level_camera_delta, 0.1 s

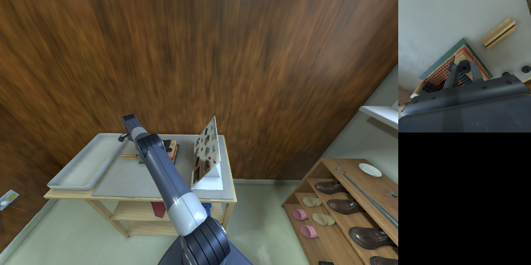R -398 639 650, 0 100 1, -91 0 42, 29. Base. Camera 1566, 0 61 79, 100 0 0

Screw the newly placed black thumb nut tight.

R500501499499545501472 B500500500
